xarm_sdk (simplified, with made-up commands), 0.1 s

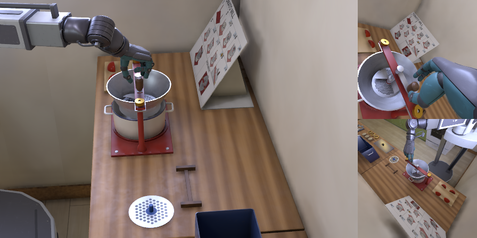R 650 -195 245, 4 2 -100, 91 41 4, 36, tips 15 22 122, 24 73 123, 6 73 123, -9 31 76, -18 32 67. Base. Camera 461 -1678 1142, 17 80 -58, 98 -21 0
arm.set_servo_cartesian([649.8, -195.2, 244.5, 177.5, -0.3, 114.5])
arm.set_gripper_position(329)
arm.move_thumb(15.0, 21.8, 121.8)
arm.move_index(23.8, 72.7, 123.2)
arm.move_middle(6.1, 73.1, 123.2)
arm.move_ring(-8.8, 30.9, 76.3)
arm.move_little(-18.3, 32.2, 67.2)
base.move(0.0, 0.0, 0.0)

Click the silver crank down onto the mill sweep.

arm.set_servo_cartesian([652.7, -184.3, 258.7, 177.9, -0.1, 114.5])
arm.move_thumb(15.2, 21.6, 121.5)
arm.move_index(23.8, 72.6, 123.2)
arm.move_middle(6.1, 73.8, 122.5)
arm.move_ring(-8.6, 31.1, 77.6)
arm.move_little(-18.3, 32.2, 71.2)
base.move(0.1, -0.1, 0.0)
